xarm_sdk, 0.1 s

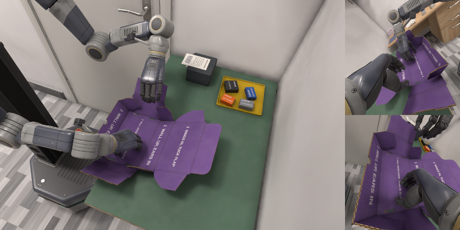R 493 -65 837, -4 3 -100, 44 90 1, 40, tips 16 18 124, 21 73 125, 4 73 124, -12 76 122, -27 78 109. L 516 111 954, 4 -16 -99, -11 98 -17, 33, tips 15 -24 124, 21 -72 125, 4 -72 125, -12 -73 121, -27 -74 109. Base. Camera 779 -390 1605, -19 56 -81, 94 35 2
right.set_servo_cartesian([493.0, -65.1, 836.7, 179.4, -3.2, 153.7])
right.set_gripper_position(357)
right.move_thumb(16.3, 17.6, 123.5)
right.move_index(20.7, 72.6, 125.0)
right.move_middle(4.5, 73.1, 124.2)
right.move_ring(-12.2, 75.9, 121.9)
right.move_little(-27.4, 77.5, 109.3)
left.set_servo_cartesian([516.4, 110.9, 954.3, -170.3, 1.4, -173.4])
left.set_gripper_position(293)
left.move_thumb(15.1, -23.7, 123.8)
left.move_index(21.1, -71.6, 125.1)
left.move_middle(3.8, -72.1, 124.9)
left.move_ring(-12.1, -73.1, 121.5)
left.move_little(-27.3, -74.5, 109.3)
base.move(0.0, 0.0, 0.0)

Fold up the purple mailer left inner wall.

right.set_servo_cartesian([490.5, -65.5, 821.0, 179.0, -4.1, 153.8])
right.set_gripper_position(226)
right.move_thumb(15.3, 23.2, 123.6)
right.move_index(20.6, 72.7, 124.9)
right.move_middle(4.3, 74.2, 125.3)
right.move_ring(-12.2, 75.7, 121.9)
right.move_little(-27.0, 78.0, 109.0)
left.set_servo_cartesian([534.9, 106.4, 951.6, -174.8, 0.7, -176.0])
left.set_gripper_position(291)
left.move_thumb(15.1, -21.7, 123.8)
left.move_index(21.1, -72.6, 125.1)
left.move_middle(3.8, -72.0, 125.9)
left.move_ring(-12.1, -73.0, 121.5)
left.move_little(-27.2, -74.2, 109.3)
base.move(-0.1, 0.0, 0.0)
